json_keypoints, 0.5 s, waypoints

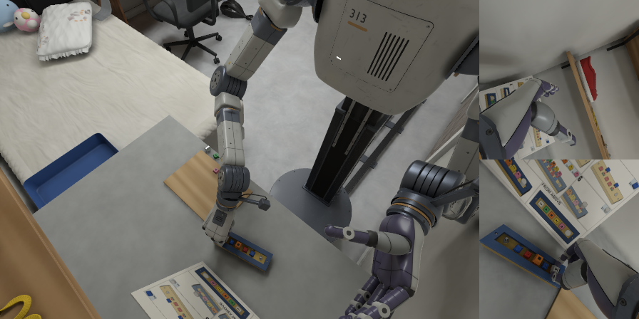R 532 -74 822, 1 0 -100, 97 26 1, 5, tips 16 32 124, 16 59 126, 7 45 63, -10 43 55, -22 42 51. L 526 191 1257, 79 -59 14, -61 -75 26, 96, tips 15 12 123, 21 -106 124, 4 -106 125, -13 -107 122, -28 -104 102. Base. Camera 652 135 1642, -37 -38 -85, -68 73 -3
{"right": {"points": [531.1, -74.4, 941.6, 519.9, -77.3, 821.5, 543.9, -70.9, 821.7], "thumb": [15.7, 32.4, 124.4], "index": [15.9, 59.2, 125.9], "middle": [6.8, 45.3, 62.6], "ring": [-9.7, 42.6, 55.5], "little": [-22.1, 41.9, 50.8]}, "left": {"points": [430.5, 262.5, 1240.0, 490.4, 147.9, 1272.1, 560.8, 234.9, 1241.5], "thumb": [15.0, 12.0, 123.1], "index": [21.1, -105.6, 124.2], "middle": [4.0, -106.2, 125.3], "ring": [-12.6, -106.9, 121.5], "little": [-28.2, -104.4, 102.2]}, "base": [0.0, 0.0, 0.000]}

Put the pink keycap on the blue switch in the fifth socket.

{"right": {"points": [531.1, -74.5, 942.0, 516.6, -78.3, 821.9, 547.4, -70.1, 822.1], "thumb": [15.7, 28.0, 124.4], "index": [14.6, 66.1, 125.9], "middle": [5.8, 43.8, 70.7], "ring": [-9.7, 40.5, 63.2], "little": [-20.9, 39.2, 57.6]}, "left": {"points": [430.3, 262.5, 1240.1, 490.3, 147.9, 1272.2, 560.7, 234.9, 1241.7]}, "base": [-0.1, 0.0, 0.000]}
